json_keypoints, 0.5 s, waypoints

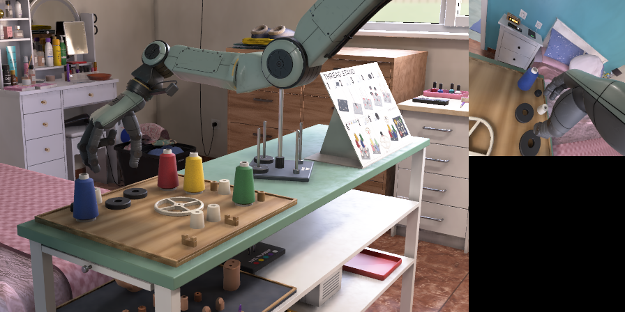R 742 133 106, 1 2 -100, 47 88 2, 71, tips 19 11 149, 31 101 150, 8 101 150, -13 48 79. Base. Camera -245 1083 464, 55 -80 -25, -82 -57 1
{"arm": {"points": [741.0, 130.8, 225.7, 720.6, 92.7, 104.9, 763.5, 172.9, 106.6], "thumb": [19.2, 10.6, 148.8], "index": [31.2, 100.5, 150.0], "middle": [8.3, 100.7, 150.3], "ring": [-13.3, 48.1, 79.3]}, "base": [0.0, 0.0, 0.000]}

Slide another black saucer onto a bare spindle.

{"arm": {"points": [720.5, 143.9, 176.3, 700.2, 106.0, 55.4, 743.4, 186.2, 57.3], "thumb": [19.2, 10.7, 148.8], "index": [31.1, 100.7, 150.0], "middle": [8.3, 100.9, 150.3], "ring": [-13.3, 48.1, 79.4]}}
